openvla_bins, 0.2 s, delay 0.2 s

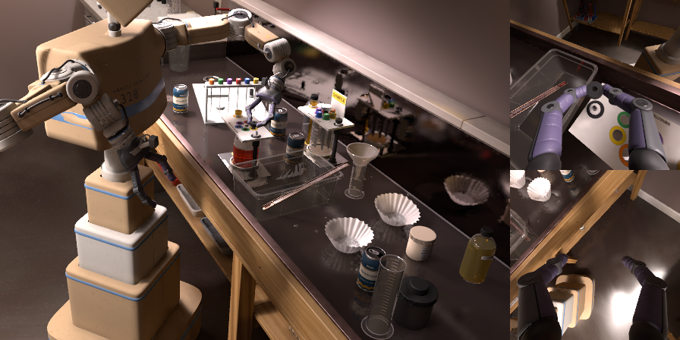R -230 47 1379, 51 76 40, -35 61 -72, 84, tips 0 -51 146, 0 50 146. L -1 -163 1925, -45 84 -30, -85 -31 42, 18, tips 0 17 145, 0 -17 145. Base. Camera 1059, 7 -86 -50

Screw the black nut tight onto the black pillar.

128 128 128 128 128 128 171 128 128 128 128 128 128 128 128 128 128 128 128 5 128 128 128 128 128 128 128 128 128
